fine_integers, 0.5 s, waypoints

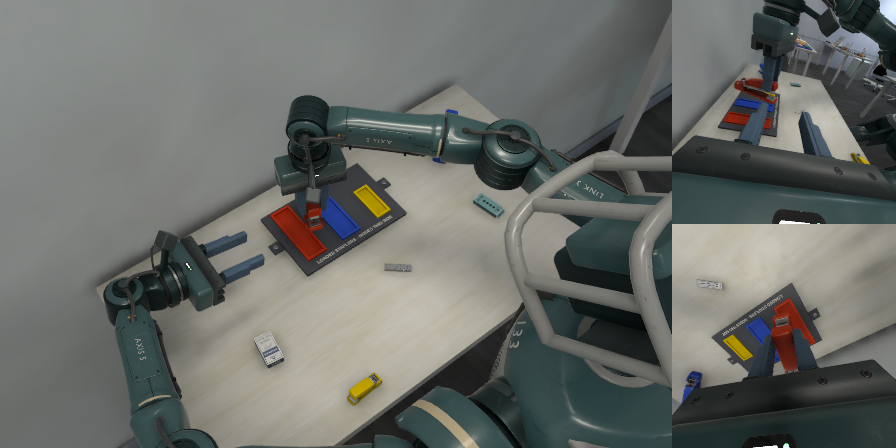R 564 68 139, 0 1 -100, 32 95 1, 26. L 534 216 165, -2 -98 -18, -100 2 0, 44. Base. Camera -68 467 1124, 47 -34 -81, -59 -81 -1
56425,6764,13913,5042,30989,155,2608,53390,21578,16539,13226,-13512,11027,4435,0,0,0

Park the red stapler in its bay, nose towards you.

57228,7567,10127,198,31337,-40,2338,53381,21569,16546,13225,-13512,11028,4435,17,-2,0
